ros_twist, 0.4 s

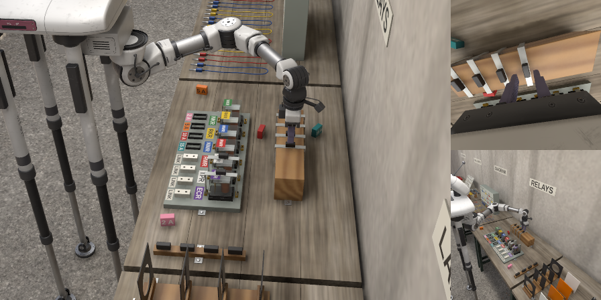R 786 -127 142, -1 0 -100, 0 -100 0, 32. Base. Camera 731 -1653 1312, -8 77 -63, 100 10 -1

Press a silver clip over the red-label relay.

twist: {linear: {x: 0.000, y: -0.002, z: -0.003}, angular: {x: 0.00, y: 0.00, z: 0.00}}
gripper: {position: 0.032}
cmd_vel: {linear: {x: 0.000, y: 0.000}, angular: {z: 0.000}}
